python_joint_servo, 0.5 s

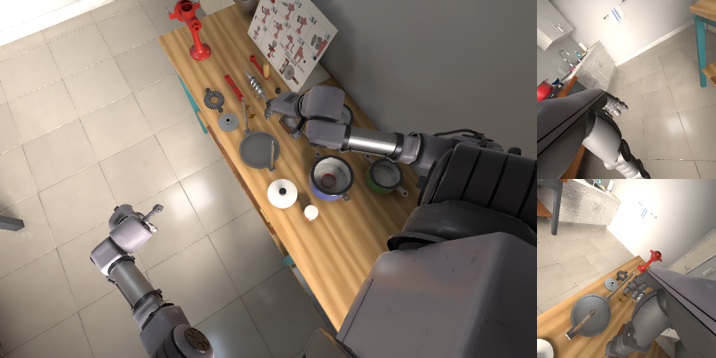R joints -25 43 124 15 -60 39, 384 -416 279, 2 0 -100, 98 -19 2, 82, tips 15 -2 124, 25 95 126, 5 96 125, -11 40 66, -27 38 60. L joints 30 -10 45 164 39 -169, 621 46 123, 0 0 -100, -100 0 0, 96, tips 15 12 123, 26 -105 124, 5 -106 125, -16 -106 122, -40 -102 103. Torso joints 745. Base. Camera 189 -45 971, 18 -28 -94, -84 -54 0
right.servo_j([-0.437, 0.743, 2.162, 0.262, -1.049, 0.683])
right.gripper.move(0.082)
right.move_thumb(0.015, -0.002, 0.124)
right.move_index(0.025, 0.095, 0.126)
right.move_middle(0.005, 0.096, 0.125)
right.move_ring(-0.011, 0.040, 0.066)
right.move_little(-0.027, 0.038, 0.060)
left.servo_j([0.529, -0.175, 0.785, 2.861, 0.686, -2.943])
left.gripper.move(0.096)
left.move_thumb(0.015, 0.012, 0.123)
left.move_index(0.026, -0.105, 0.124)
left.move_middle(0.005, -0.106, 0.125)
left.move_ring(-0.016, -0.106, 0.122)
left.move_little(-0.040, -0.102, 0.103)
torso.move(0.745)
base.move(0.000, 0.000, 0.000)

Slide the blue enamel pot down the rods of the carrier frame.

right.servo_j([-0.573, 0.486, 2.108, -0.179, -1.041, 1.002])
right.gripper.move(0.060)
right.move_thumb(0.015, 0.007, 0.125)
right.move_index(0.024, 0.086, 0.126)
right.move_middle(0.005, 0.085, 0.125)
right.move_ring(-0.011, 0.039, 0.066)
right.move_little(-0.027, 0.038, 0.059)
left.servo_j([0.530, -0.175, 0.785, 2.860, 0.685, -2.942])
